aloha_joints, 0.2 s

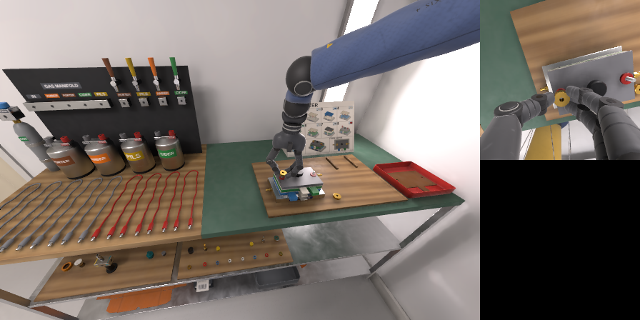R joints 130 14 -121 112 -57 29 -94, 659 39 125, -1 1 -100, 17 -98 -1, 17, tips 0 -20 175, 15 19 177, -15 20 178. Torso joints 589. Base. Camera 138 27 540, 76 28 -59, 35 -94 0
[2.276, 0.239, -2.108, 1.957, -0.991, 0.511, -1.636, 0.11, 0.000, -0.020, 0.175, 0.015, 0.019, 0.177, -0.015, 0.020, 0.178, 0.589, 0.000, 0.000, 0.000]

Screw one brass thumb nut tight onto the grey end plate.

[2.272, 0.239, -2.109, 1.960, -0.990, 0.505, -1.634, 0.01, 0.000, -0.003, 0.168, 0.015, 0.006, 0.172, -0.015, 0.005, 0.173, 0.589, 0.000, 0.000, 0.000]
